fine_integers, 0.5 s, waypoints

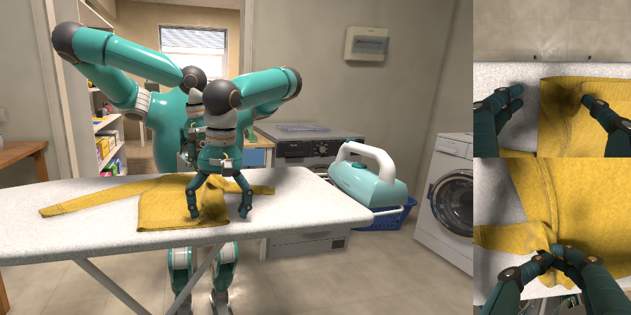R 425 -15 934, 0 16 -99, -30 -94 -15, 0, tips 0 -5 145, 12 5 147, -12 6 145. L 609 -12 900, 0 -1 -100, -4 -100 1, 85, tips 0 52 145, 12 -49 147, -12 -50 147. Camera 1114 -94 1165, -94 22 -28, 22 98 2
42541,-1476,93350,-29530,4559,410,0,0,-473,14454,1151,504,14654,-1151,562,14549,60862,-1204,90045,31270,-701,-6,8457,0,5181,14548,1152,-4934,14653,-1151,-5039,14692

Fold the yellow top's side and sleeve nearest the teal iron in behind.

42684,-864,93583,-29581,4046,313,0,0,1974,12866,1151,-1639,13486,-1152,-1281,13567,61048,-341,89949,31274,-707,-10,5739,0,3913,14552,1151,-3335,14656,-1152,-3530,14693
